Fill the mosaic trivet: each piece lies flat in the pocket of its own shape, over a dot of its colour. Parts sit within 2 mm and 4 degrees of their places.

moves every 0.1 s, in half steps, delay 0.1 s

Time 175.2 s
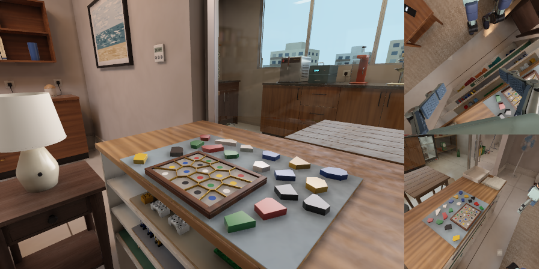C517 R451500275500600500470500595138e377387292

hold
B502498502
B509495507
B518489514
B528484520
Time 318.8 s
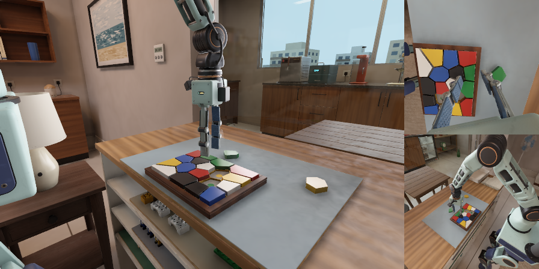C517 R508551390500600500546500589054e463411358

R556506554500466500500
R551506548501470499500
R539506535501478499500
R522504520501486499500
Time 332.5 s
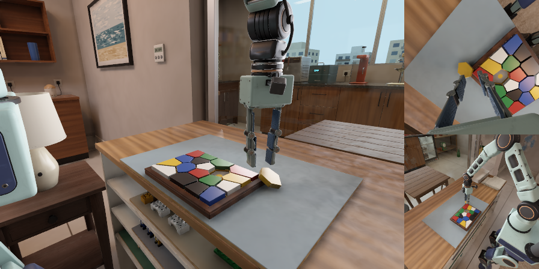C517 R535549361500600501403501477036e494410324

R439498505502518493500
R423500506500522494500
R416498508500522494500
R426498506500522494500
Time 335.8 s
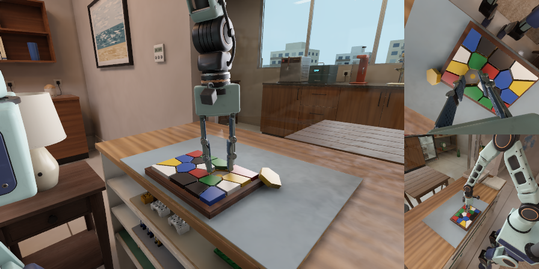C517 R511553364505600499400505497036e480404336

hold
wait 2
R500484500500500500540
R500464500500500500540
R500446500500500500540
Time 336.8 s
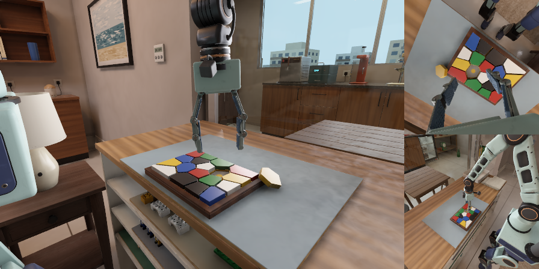C517 R511539364505600499400505497086e473396328

hold
hold
hold
hold
R516502496508502512500
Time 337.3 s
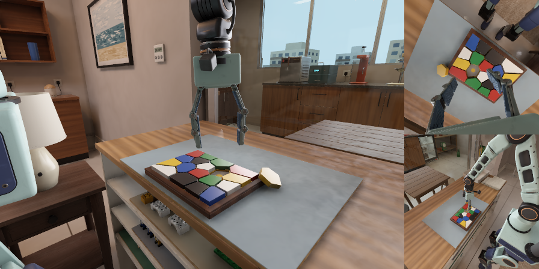C517 R511538364505600499400505497086e473396328

R533502491519504523471
R558500483523504528500
R574502479525504526500
R581518478525504526500
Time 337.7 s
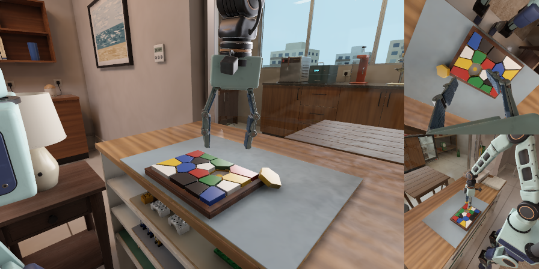C517 R518538362492599510400492499077e484399318

R586536477526504528500
R583552480526504528500
R573556481525504523500
R550544486515504513500
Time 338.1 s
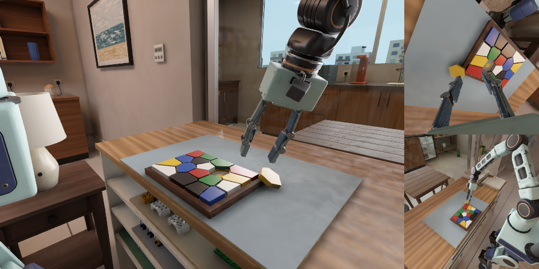C517 R535545357472592528404472498057e505417302

R530530491
R511516497
R503506500
hold
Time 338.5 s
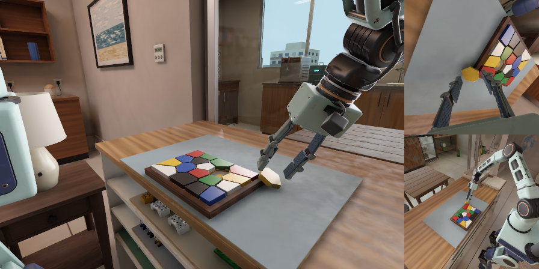C517 R543552355467588535406466498057e513429298

hold
hold
hold
hold
R499504501
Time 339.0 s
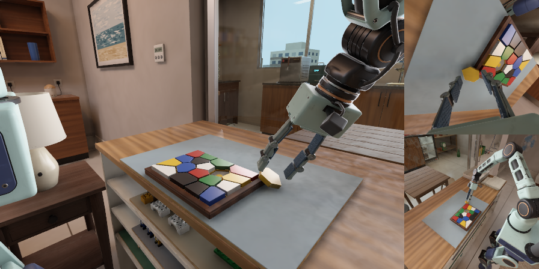C517 R543552355468588535406466498057e512428298

R496508504
R494512505
R494514505
R496512504
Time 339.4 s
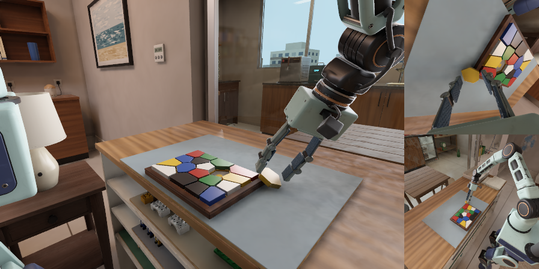C517 R542554356468588535406466498057e513429298

R497510503499500501500
R497506503
R499504501
R500502500
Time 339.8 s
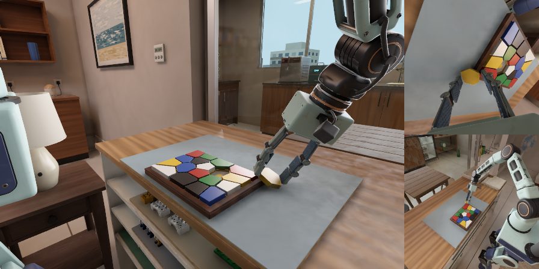C517 R541556356467588534406466498057e514431299

R500502500500500500481
hold
hold
hold
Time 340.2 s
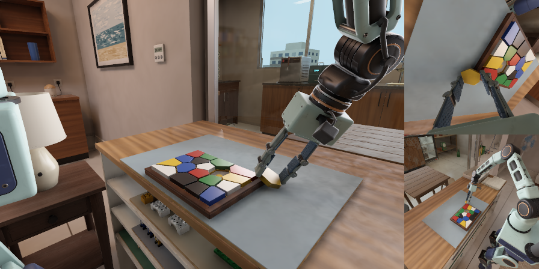C517 R541556356467588534406466498049e514431299

hold
hold
hold
hold
R500492500
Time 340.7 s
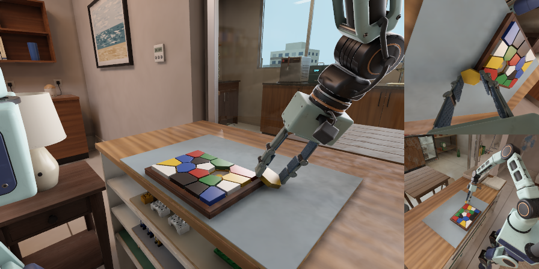C517 R541556356467588534406466498048e514431299

R500486500
R500478500
R500476500497500497500
R500476500490500490500
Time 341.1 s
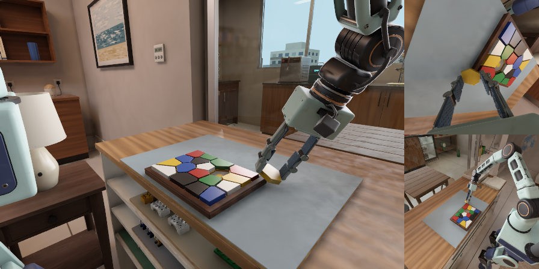C517 R541553356468588534406466498048e513429299

R499478499482498481500
R491480503479488475500
R482486504479474475500
R469494508481458474500
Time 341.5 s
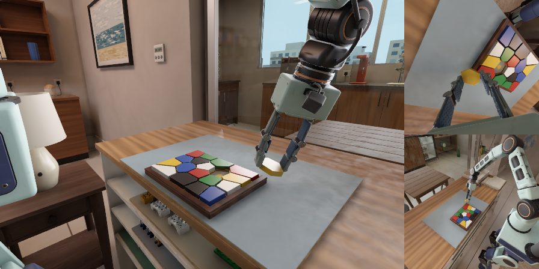C517 R540549357480596521402480496048e506419306

R457498513482444473500
R452500513485436470500
R450500514489434471500
R450500514495432483500
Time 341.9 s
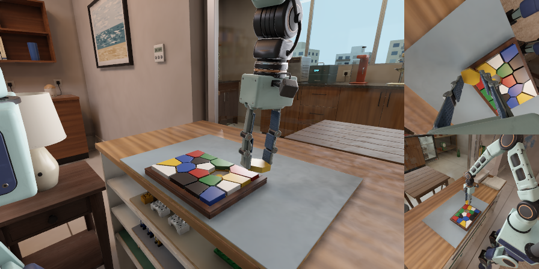C517 R531548359496600504410498456048e496410318

R449498516497434494500
R449500516500434500500
R449500516501434501500
R450504514501436501500
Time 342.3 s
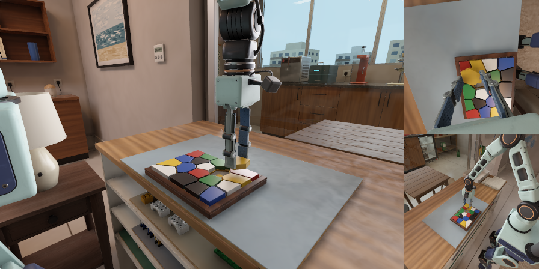C517 R520548363500600502443502418048e490405322

R456508511501444501500
R469512510500460500500
R481512507499476501500
R491510503
